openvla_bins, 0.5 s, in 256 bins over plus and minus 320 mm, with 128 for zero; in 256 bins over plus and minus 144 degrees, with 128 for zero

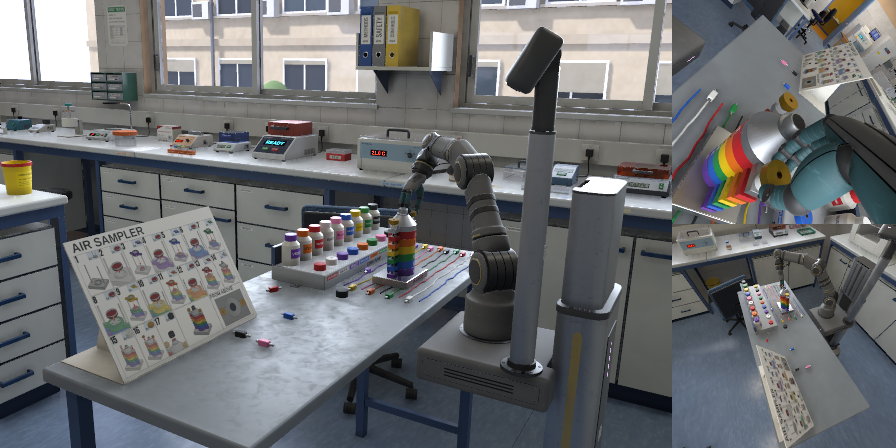R 224 -36 1887, -1 97 24, -75 15 -65, 22, tips 13 22 104, 18 56 106, 3 56 105. Base. Camera 606, 1 -97 -24

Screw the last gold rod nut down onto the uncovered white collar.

127 128 128 127 162 136 21 128 129 128 128 127 128 128 128 128 128 128 128
